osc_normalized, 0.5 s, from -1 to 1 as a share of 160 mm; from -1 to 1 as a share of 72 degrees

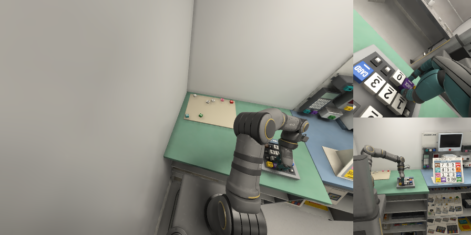R 322 -243 48, -1 0 -100, -100 2 1, 11, tips 12 23 104, 13 55 105, 6 38 53. Base. Camera 14 178 638, 62 17 -77, 26 -97 0

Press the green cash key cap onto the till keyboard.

[0.051, 0.079, 0.194, 0.000, -0.001, 0.071, 0.59, -0.001, -0.026, 0.001, -0.002, 0.029, 0.003, 0.000, -0.006, 0.027, 0.000, 0.000, 0.000]
